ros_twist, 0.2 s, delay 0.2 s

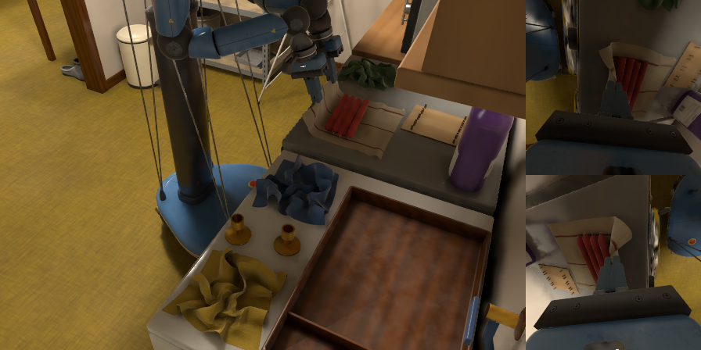R 411 -72 936, 35 0 -94, -94 1 -35, 2. L 412 51 935, 35 -1 -94, 94 -1 35, 2. Base. Camera 757 -1108 1610, -33 66 -67, 89 45 0

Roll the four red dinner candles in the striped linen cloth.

right_twist: {linear: {x: 0.088, y: 0.000, z: -0.008}, angular: {x: -0.01, y: 0.51, z: -0.01}}
right_gripper: {position: 0.003}
left_twist: {linear: {x: 0.088, y: -0.001, z: -0.008}, angular: {x: 0.01, y: 0.47, z: 0.04}}
left_gripper: {position: 0.003}
cmd_vel: {linear: {x: 0.000, y: 0.000}, angular: {z: 0.00}}
